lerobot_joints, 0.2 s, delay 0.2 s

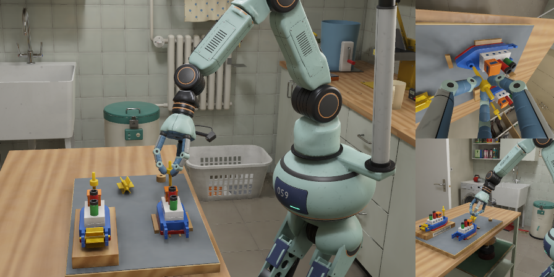R joints 8 16 114 53 28 -87, 524 18 145, 43 30 -85, 70 49 53, 13, tips 0 -15 146, 13 7 146, -13 7 146. Torso joints 273. Base. Camera 1234 1145 676, -56 -76 -31, -81 58 3
{"j1.pos": 7.8, "j2.pos": 15.5, "j3.pos": 114.0, "j4.pos": 52.8, "j5.pos": 28.1, "j6.pos": -86.9, "grip.pos": 9, "thumb_x.pos": 0.0, "thumb_y.pos": -14.9, "thumb_z.pos": 145.7, "index_x.pos": 12.6, "index_y.pos": 7.1, "index_z.pos": 146.0, "middle_x.pos": -12.7, "middle_y.pos": 6.9, "middle_z.pos": 146.1, "t1.pos": 273.4, "forward.pos": 0.0, "left.pos": 0.0, "turn_left.pos": 0.0}

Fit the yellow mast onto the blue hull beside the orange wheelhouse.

{"j1.pos": 8.0, "j2.pos": 15.8, "j3.pos": 114.2, "j4.pos": 54.1, "j5.pos": 27.8, "j6.pos": -88.4, "grip.pos": 0, "thumb_x.pos": 0.0, "thumb_y.pos": -3.1, "thumb_z.pos": 139.9, "index_x.pos": -3.3, "index_y.pos": -1.3, "index_z.pos": 136.9, "middle_x.pos": 3.3, "middle_y.pos": -2.3, "middle_z.pos": 137.0, "t1.pos": 273.5, "forward.pos": 0.0, "left.pos": 0.0, "turn_left.pos": 0.0}
